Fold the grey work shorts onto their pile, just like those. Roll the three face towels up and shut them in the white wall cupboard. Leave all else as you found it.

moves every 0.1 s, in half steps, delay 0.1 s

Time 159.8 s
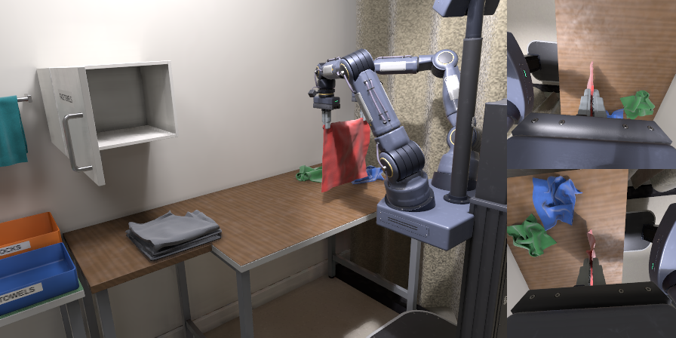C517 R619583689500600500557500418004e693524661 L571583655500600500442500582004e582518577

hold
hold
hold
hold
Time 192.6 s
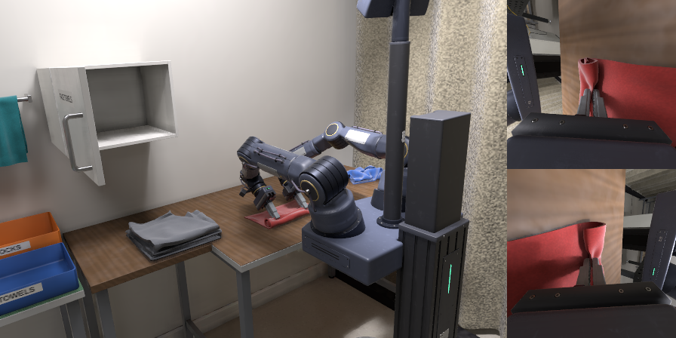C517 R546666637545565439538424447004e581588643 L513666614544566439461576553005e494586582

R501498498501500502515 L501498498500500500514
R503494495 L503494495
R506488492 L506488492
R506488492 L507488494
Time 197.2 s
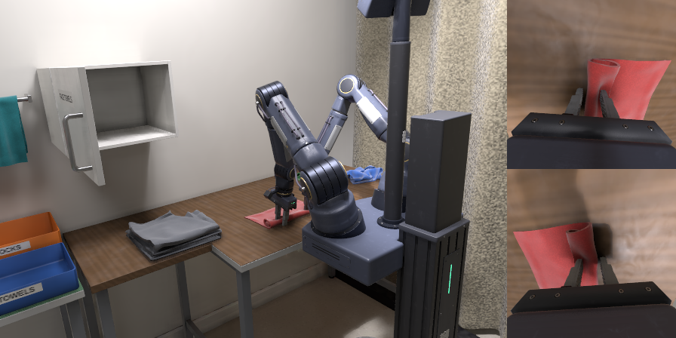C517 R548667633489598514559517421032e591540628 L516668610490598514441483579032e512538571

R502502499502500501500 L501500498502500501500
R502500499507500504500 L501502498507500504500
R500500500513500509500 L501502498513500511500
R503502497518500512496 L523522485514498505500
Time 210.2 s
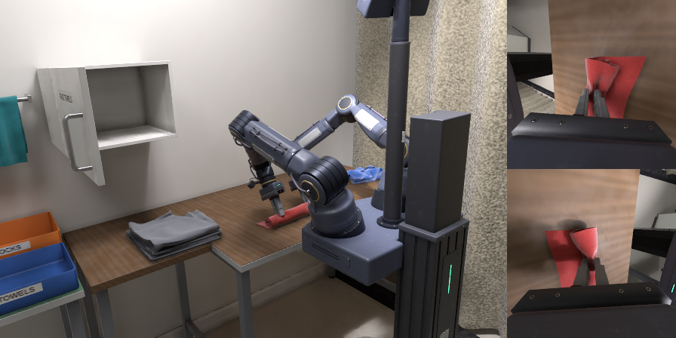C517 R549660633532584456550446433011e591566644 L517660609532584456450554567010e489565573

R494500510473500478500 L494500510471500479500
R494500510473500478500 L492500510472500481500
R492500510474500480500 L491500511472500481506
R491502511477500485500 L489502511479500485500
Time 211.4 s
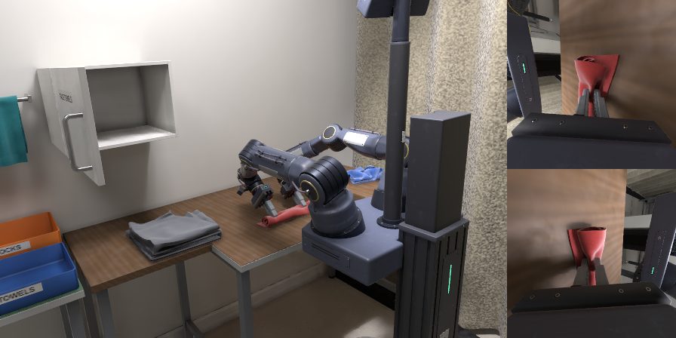C517 R544665640545565439539424447011e578590641 L511665616545565439461576552009e495589583

R505490495501498502513 L505492495502502501516
R506482490 L508484492504502501500
R506484492 L508486492
R501494498502500499500 L501494498
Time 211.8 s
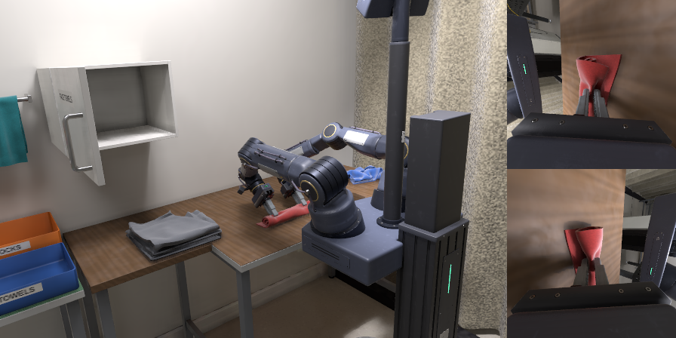C517 R544663639545566439540425448011e579587642 L512663615545566440461575553009e494585582

R488494516505500503500 L488494516505500503500
R477490531510500508500 L477490531510500508500
R481484528516500512500 L480484526516500512500
R491480513521500515500 L491480513521500515500
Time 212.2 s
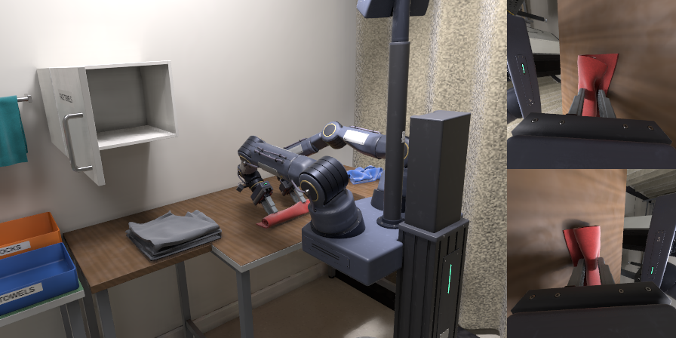C517 R541661644543570443542429444024e578585641 L509662620542570443458571557025e495584583

R495472505524500518500 L495472505524500518500
R497468505526500520512 L497468505526500518511
R497470505526500520500 L497470505528500519500
R497474503526500520500 L497474505528500519500
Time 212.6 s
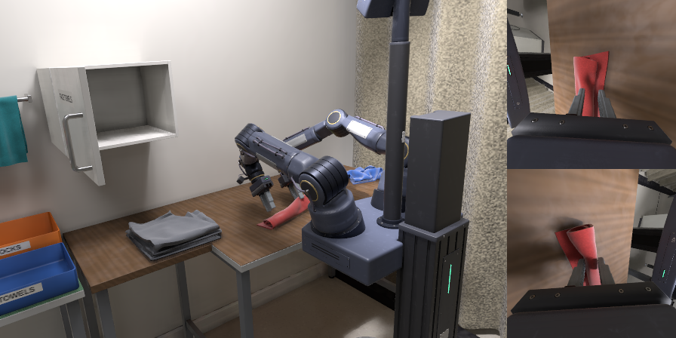C517 R540656645533584456550445433026e585569642 L508656621533584456451555568025e492568577

R498482501526500520500 L500482500526500518500
R501490496526500518500 L503490497526500518500
R508494490526500518500 L508494490526498520500
R512494484526500520500 L510494485526500520500
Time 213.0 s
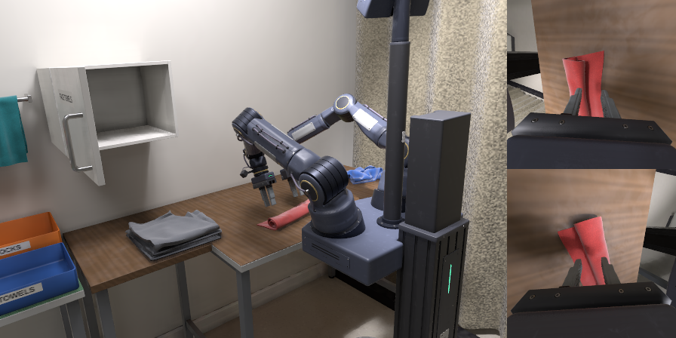C517 R540653645521594473556465425036e592556640 L508653621520594473444534576036e492555570

R519494478528500519500 L517494477526500520500
R521496471526500520500 L519496472526500520500
R522498467526500520500 L522498467526500520500
R525498468524500518500 L524498467525500516500
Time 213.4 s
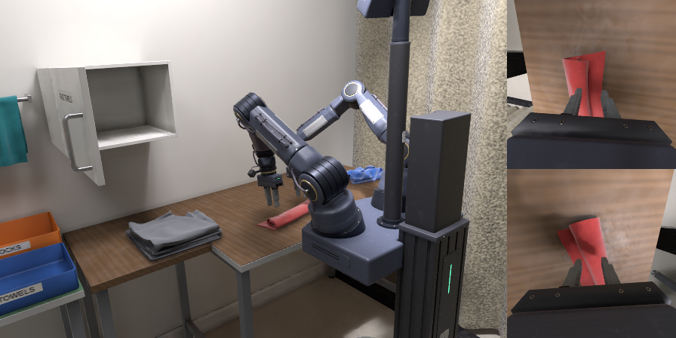C517 R543653641507599491560489421036e600542635 L511653617506599491441511580036e496542562

R515496477515500510500 L517498479517500510500
R506498490505500505500 L506498492
hold
hold
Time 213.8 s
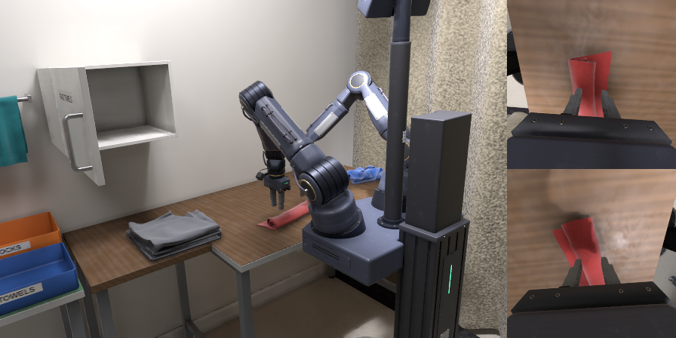C517 R546653637500600500560501420036e601538632 L514653613500600501441499580036e499537560

R502498499 L501498498
hold
R502498499
R502498499
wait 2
R509502502502496501500 L508504485501494502503
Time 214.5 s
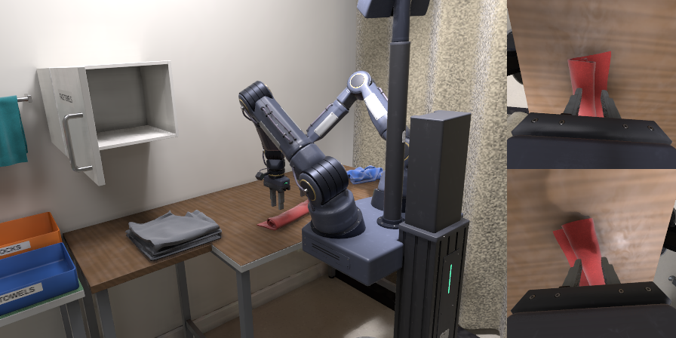C517 R546652637500600500560500420036e601538632 L514653613500600501441499580036e499537560

R516508504502490501500 L516508475501490502500
R518512505503488503500 L521512470502486501500
R516514504503486503500 L518514474503486503500
R513516503505488503500 L513516480503486503500
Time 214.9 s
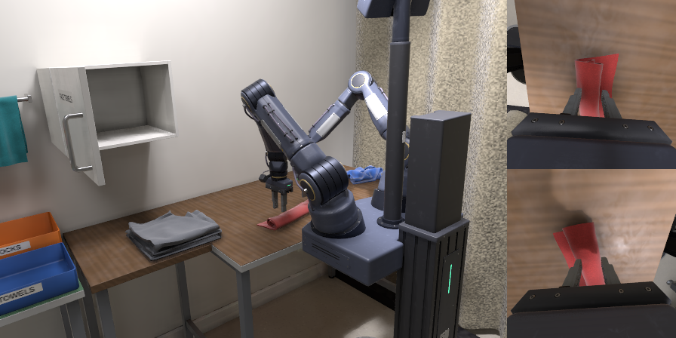C517 R549654638498600502565503424036e603538632 L517655609499600502435497576039e502535560

R509518502502488501500 L509516487503488503500
R504520499502492501500 L504520493502492501500
R502522499502496501500 L503522495500496500500
R499524498 L499524498
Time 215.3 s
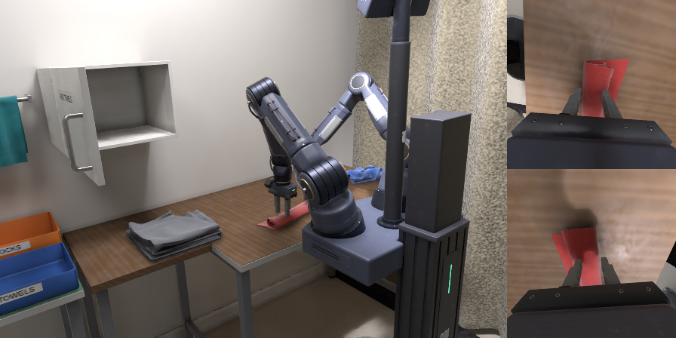C517 R550658639497600503570505429036e602540633 L518659607496600503430495571039e505536563

R500526500 L500526500
R499528502 L499528502
R499528502 L499528502
R498518501 L498518501
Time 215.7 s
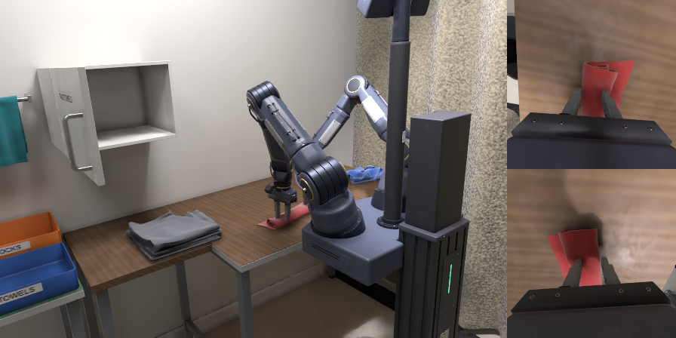C517 R550664639497600504571505429036e598543635 L518664607497600503429496570039e505539567

L501508498500500500497
R502502499500500500503 L501502498500500500509
R502502499500500500503
R502502499500500500503
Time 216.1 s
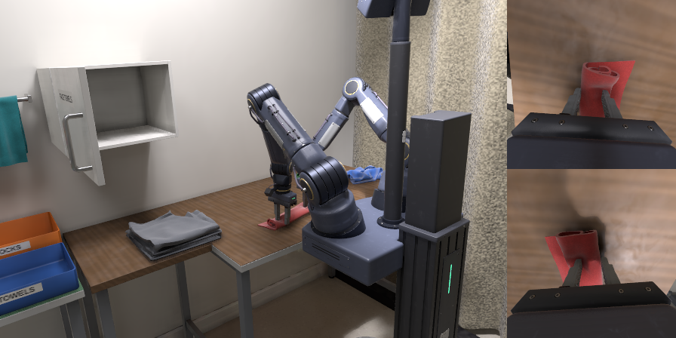C517 R550666640496600504571506430036e598544635 L518666607496600503429495570036e505540568

R501500498500500500496 L501500496500500500496
R501500498499500498496 L501500498500500500496
hold
R502502499500500500496
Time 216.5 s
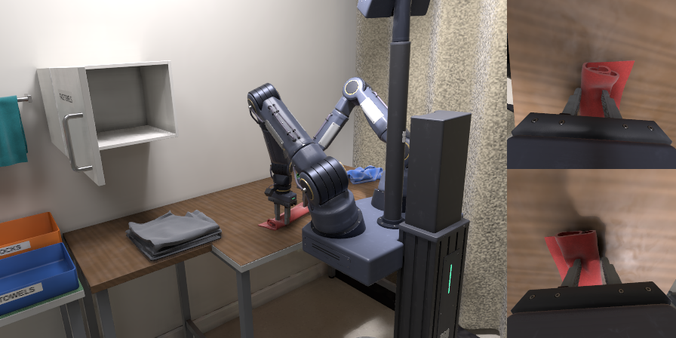C517 R549666640496600504571505430033e598544635 L518666607496600504429495571038e505540568

R503502497500500500496
R502502499500500500496 L501502496500498500496
hold
hold
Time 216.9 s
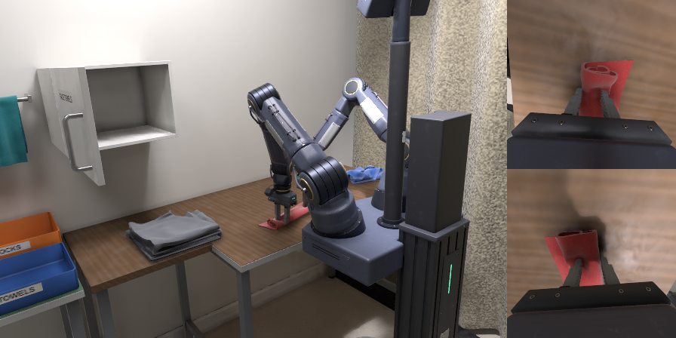C517 R549666640496600504571506430031e598544635 L518666607496600504429495570034e505540568

R503500497499500498497
hold
hold
R503502497498500501509
hold
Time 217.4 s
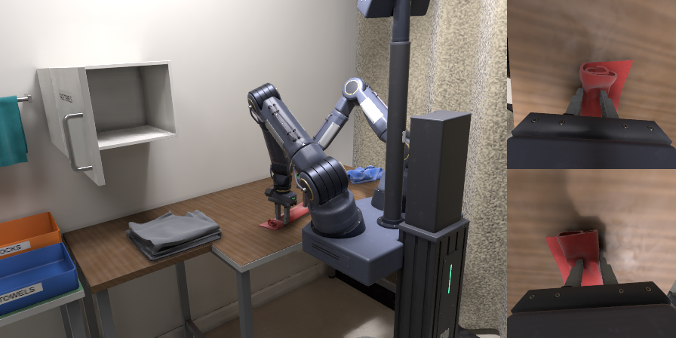C517 R549666640496600504571506430028e598544635 L518666607496600504429495570031e505540568

hold
hold
R501502498499502498496 L501500498498500501496
hold
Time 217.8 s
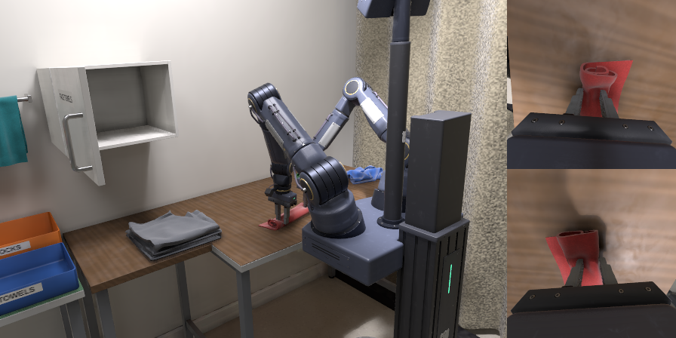C517 R549666640496600504571506430030e598544635 L518666607496600504429495570031e505540568

hold
R504502499499500498496 L501502496499500498496
hold
R503502497500500500497 L501502498500500500497
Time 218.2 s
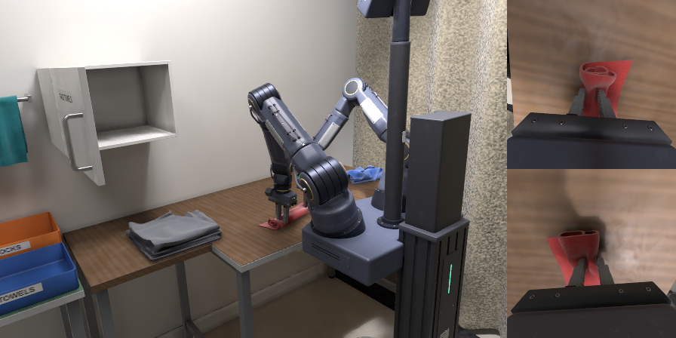C517 R549666640496600504571505429022e598544635 L518666607496600503429495570024e505540568

hold
hold
R503502497499500498500
R503502497499500498496 L499500496500500500496
